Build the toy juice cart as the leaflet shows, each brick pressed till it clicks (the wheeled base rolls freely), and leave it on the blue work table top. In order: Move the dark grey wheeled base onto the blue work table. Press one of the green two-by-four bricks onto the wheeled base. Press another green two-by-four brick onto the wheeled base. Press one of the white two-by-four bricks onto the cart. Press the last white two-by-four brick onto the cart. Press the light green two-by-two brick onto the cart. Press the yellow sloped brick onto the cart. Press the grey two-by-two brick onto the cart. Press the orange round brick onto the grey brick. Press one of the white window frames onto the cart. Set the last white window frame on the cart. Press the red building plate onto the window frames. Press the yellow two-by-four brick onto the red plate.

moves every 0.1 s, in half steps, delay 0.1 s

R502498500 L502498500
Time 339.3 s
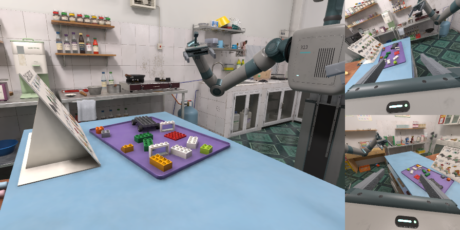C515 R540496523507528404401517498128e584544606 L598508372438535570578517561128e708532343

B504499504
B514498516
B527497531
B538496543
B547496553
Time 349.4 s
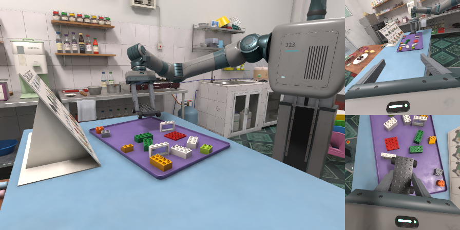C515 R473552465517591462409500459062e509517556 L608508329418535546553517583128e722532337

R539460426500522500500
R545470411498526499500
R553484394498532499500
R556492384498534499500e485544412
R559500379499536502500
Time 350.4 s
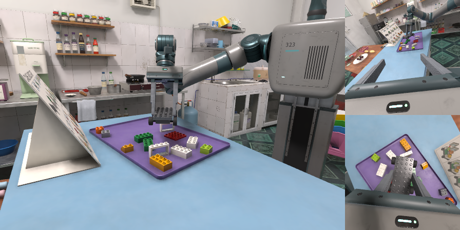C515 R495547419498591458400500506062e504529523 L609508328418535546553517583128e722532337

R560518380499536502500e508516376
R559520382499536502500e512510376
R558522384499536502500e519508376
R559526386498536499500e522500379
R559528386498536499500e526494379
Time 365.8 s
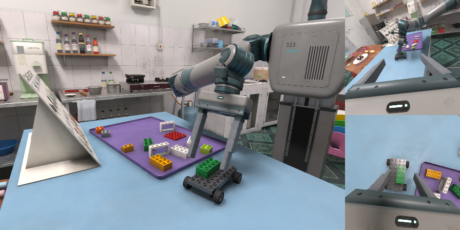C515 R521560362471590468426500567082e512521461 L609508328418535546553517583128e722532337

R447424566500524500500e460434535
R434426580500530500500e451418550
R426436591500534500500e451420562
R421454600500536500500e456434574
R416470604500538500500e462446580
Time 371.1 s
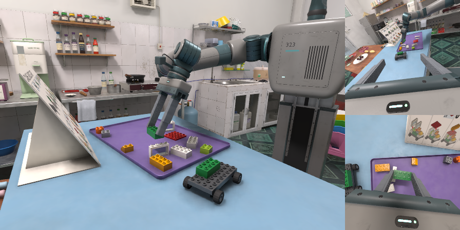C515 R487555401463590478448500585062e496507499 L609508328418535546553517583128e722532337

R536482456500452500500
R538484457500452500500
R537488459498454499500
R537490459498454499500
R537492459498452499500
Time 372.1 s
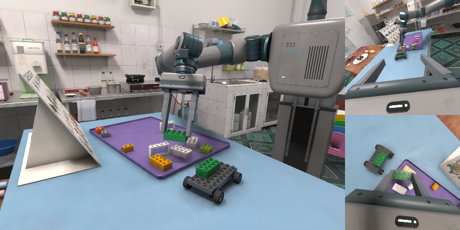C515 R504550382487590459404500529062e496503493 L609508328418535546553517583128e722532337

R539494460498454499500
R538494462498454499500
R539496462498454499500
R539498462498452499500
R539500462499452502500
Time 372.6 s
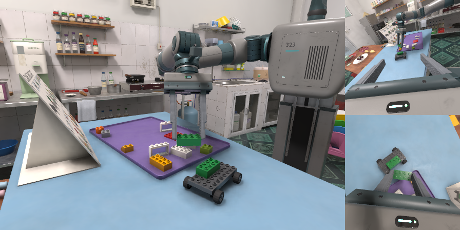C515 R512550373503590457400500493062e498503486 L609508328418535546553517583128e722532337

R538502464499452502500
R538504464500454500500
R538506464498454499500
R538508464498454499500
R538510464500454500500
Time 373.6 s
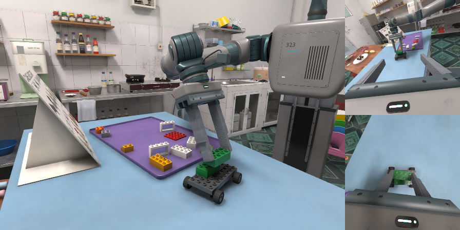C515 R528554356530590468428500431062e506505464 L609508328418535546553517583128e722532337

R510506494500486500500
R506504497
R502502501
hold
hold
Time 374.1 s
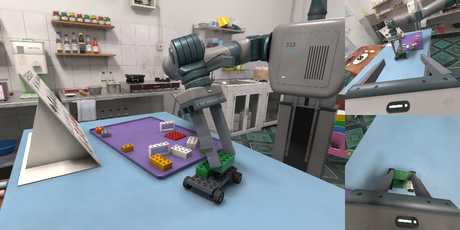C515 R530556355532590471434500425062e508505459 L609508328418535546553517583128e722532337

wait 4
R498496503
hold
hold
R501498503
hold
R501500503500498500500
R501504503
R501508503
R500516504
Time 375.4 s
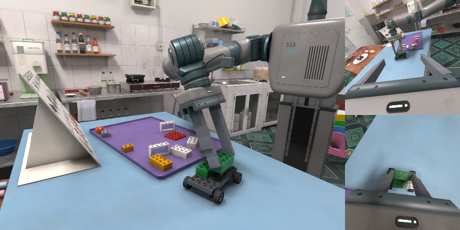C515 R530556355533590471434500425062e508505459 L609508328418535546553517583128e722532337

R500520504
R500520504
R498514503
R498508503
hold
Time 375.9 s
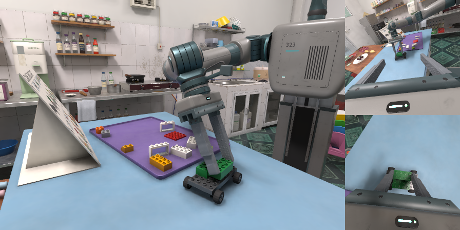C515 R530560355533590471434500425062e509507459 L609508328418535546553517583128e722532337

hold
hold
R500502504
R500504504
R500504504
R498502503
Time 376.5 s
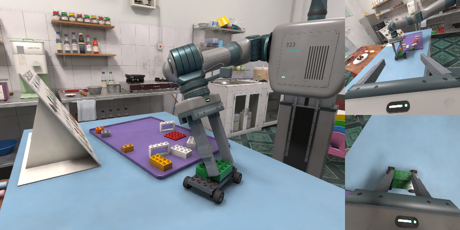C515 R530561355533590471434500425062e509508460 L609508328418535546553517583128e722532337

R498504503
R501506503
R502518501
R504528500503500504500
R504532500
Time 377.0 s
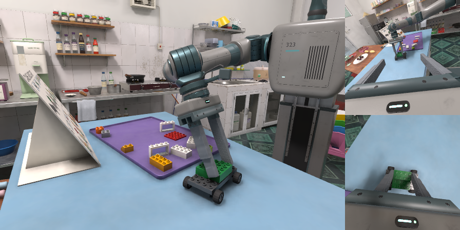C515 R530562355533590471434499425062e509508460 L609507328418535546553517583128e722532337

hold
R503520502
R503512502500500500500
R503506504
R503500504501500498500
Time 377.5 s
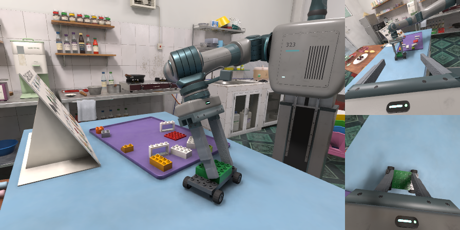C515 R530562355532590471434499425062e509509459 L609508328418535546553517583128e722532337

hold
R503500504
hold
hold
hold
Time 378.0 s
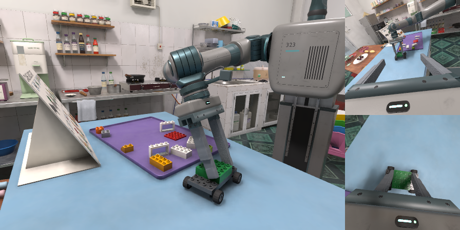C515 R530562355532590471434500425062e509509459 L609508328418535546553517583128e722532337

hold
R503500504498500499514
hold
R501498503
hold
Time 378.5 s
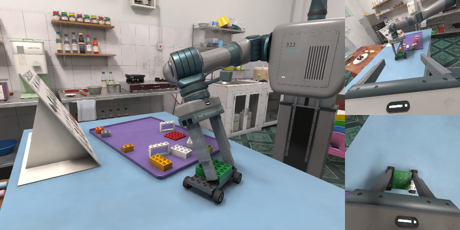C515 R530563355532590471434499425076e509509460 L609508328418535546553517583128e722532337

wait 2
R501492503
R501488503
R500480504500502500500
R498476508500506500500
R494470515500512500500
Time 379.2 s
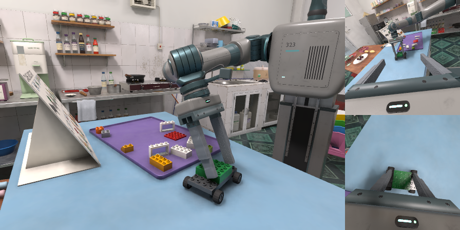C515 R530561355533590471434500425076e508508460 L609508328418535546553517583128e722532337

R491470520500518500500
R488470525500526500500
R485474531500532500500
R482480536500538500500
R479488541501542498500
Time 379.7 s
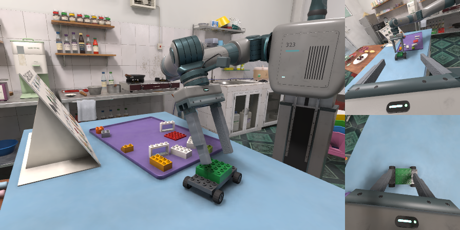C515 R528555359527590466423499436076e505506466 L609508328418535546553517583128e722532337

R477492545501544498500
R477496545500546500506
R479496546500546500500
R479498546500546500500
R476498546498546499500
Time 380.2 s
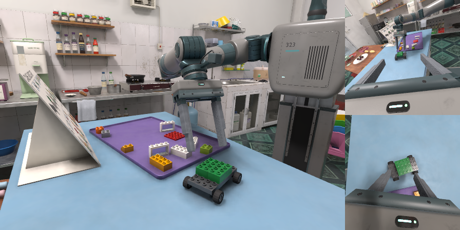C515 R523553368515590459406500466082e500505479 L609508328418535546553517583128e722532337

R476498546498546499500
R475498548500546500500e490496538
R476498546500548500500e491496536
R478500547500548500500
R477500549500546500500
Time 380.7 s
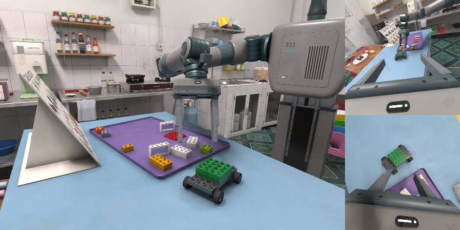C515 R517553378499590456400500501082e497505489 L609508328418535546553517583128e722532337

R477502549501546498500
R477502549501546498500
R477504549500546500500
R478504547500546500500
R479506546500542500500
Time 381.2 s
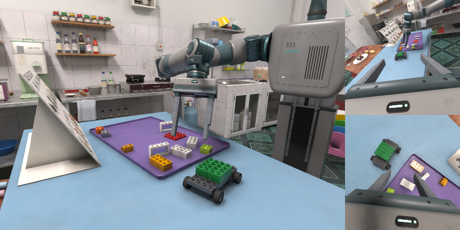C515 R512554388485590459407500536082e496506495 L609508328418535546553517583128e722532337

R481506542502538501500
R485504535502532501500
R489502528500526500500
R493502521500518500500
R494502515500512500500
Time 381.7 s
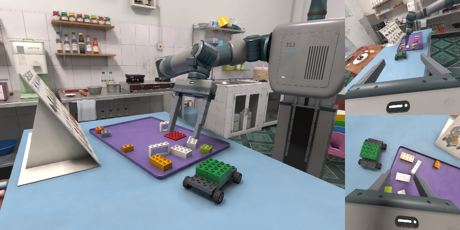C515 R508555396474590465420500561082e496508498 L609508328418535546553517583128e722532337

R497500510
hold
hold
hold
R501506503
R501516503
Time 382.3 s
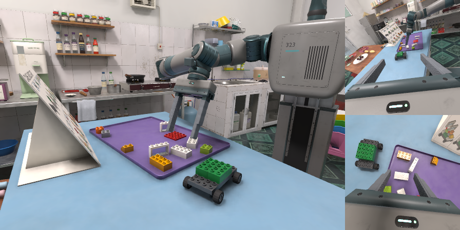C515 R508556398472590467424500565082e496508499 L609508328418535546553517583128e722532337

R501534503
R499548502
R500556500500502500500e507526499
R499554502e507524499
R501540503e504516500
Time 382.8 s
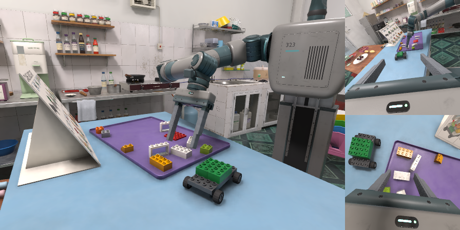C515 R507565398472590467424500565082e497512499 L609508328418535546553517583128e722532337

R503526504
R501510503
hold
hold
R501498503500500500470
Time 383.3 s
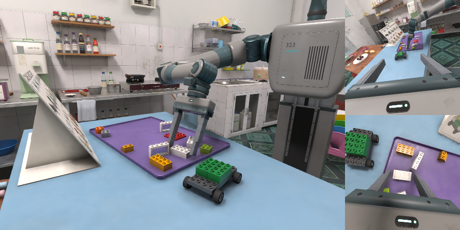C515 R508570398472590467424500565082e498514500 L609508328418535546553517583128e722532337

hold
hold
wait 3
R499494502
R499488502
R499476502
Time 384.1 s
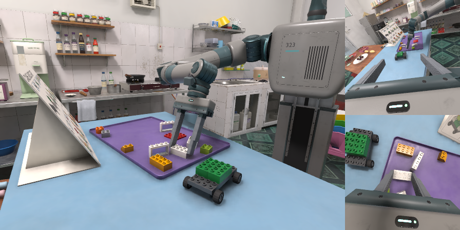C515 R507569398472590467424500565062e498514500 L609508328418535546553517583128e722532337

R502464501
R502452497
R505444491
R507440476
R508442461
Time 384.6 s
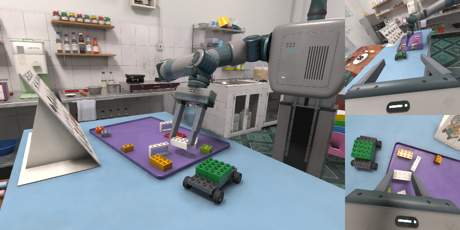C515 R508560396472590467424500565062e497511498 L609508328418535546553517583128e722532337

R512450438
R516460419
R520476399
R523488385
R525498379
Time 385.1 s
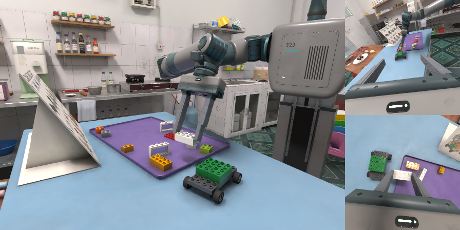C515 R511552380472590468424500565062e499506482 L609508328418535546553517583128e722532337

R525504379
R522510391
R519514405
R514514425
R510512446
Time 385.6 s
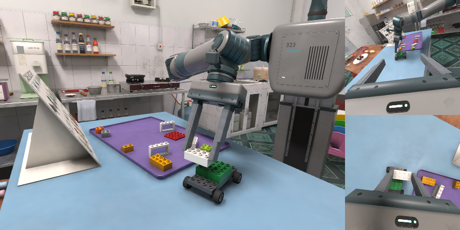C515 R516554355472591468424500565062e509506458 L609508328418535546553516583128e722532337

R507508467
R503504483499502502500
R501502494
hold
hold
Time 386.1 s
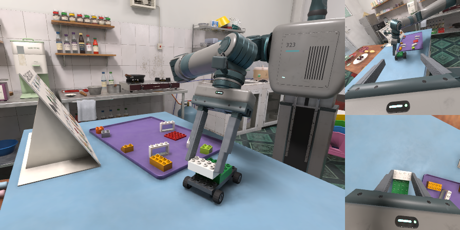C515 R517556348471590468425499566062e513506451 L609508328418535546553517583128e722532337

hold
R500504504
R501508503
R501516503498500499500
R501520503
R500520504
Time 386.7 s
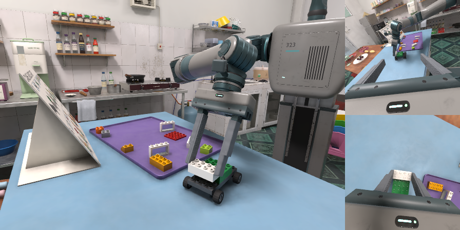C515 R517558348471590468425500566062e513507451 L609508328418535546553517583128e722532337

R502514505
R503508504
hold
R501500503
hold
